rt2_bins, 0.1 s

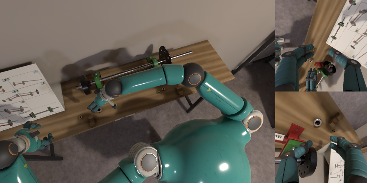R 428 364 106, 23 47 -85, -69 70 19, 46, tips 0 -32 145, 12 31 147, -12 31 147. L 338 590 196, 42 -1 -91, 85 34 40, 40, tips 0 29 145, 12 -28 146, -12 -28 146. Base. Camera 100 266 841, 39 -16 -91, -35 -94 1

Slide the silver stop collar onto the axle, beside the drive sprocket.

0 127 132 127 126 127 130 162 128 128 128 128 128 128 128 128 128 128 129 128 128 128 128 175 128 128 128 128 128 128 128 128 128 128 128 128
